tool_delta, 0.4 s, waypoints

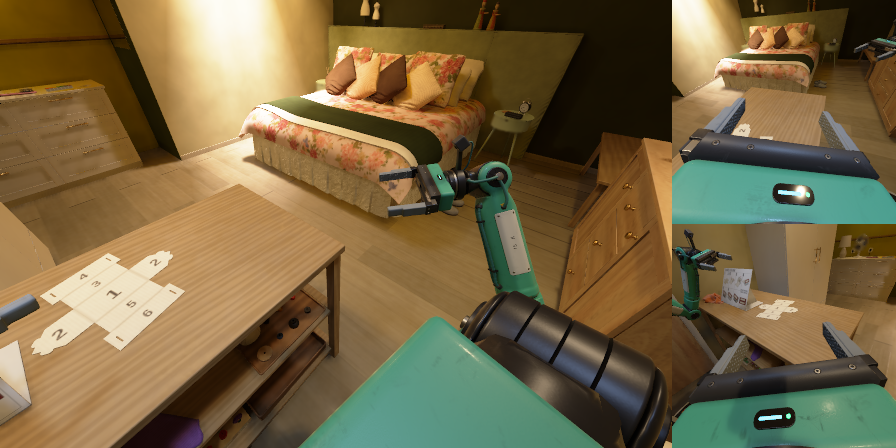R 116 304 474, -99 14 -1, -2 -10 99, 110. L -406 239 181, 33 19 92, 89 25 -37, 110. Base. Camera 575, 0 64 77, 100 0 0

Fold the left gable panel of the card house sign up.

R466537600509495553500 L500500500500500500500 B500500500
